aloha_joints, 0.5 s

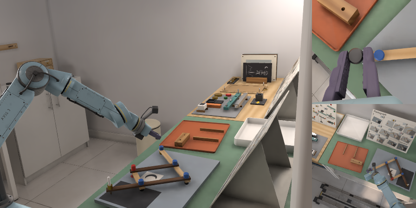R joints -94 48 -41 94 112 9 96, 355 628 85, 50 59 -63, 75 -66 -2, 20. Torso joints 417. Base. Camera 888 -374 559, -45 85 -28, 89 45 -7
[-1.648, 0.835, -0.709, 1.642, 1.947, 0.162, 1.681, 0.27, 0.417, 0.000, 0.000, 0.000]

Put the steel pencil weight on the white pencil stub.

[-1.708, 0.773, -0.938, 1.915, 1.967, 0.678, 1.161, 0.14, 0.416, 0.000, 0.000, 0.000]
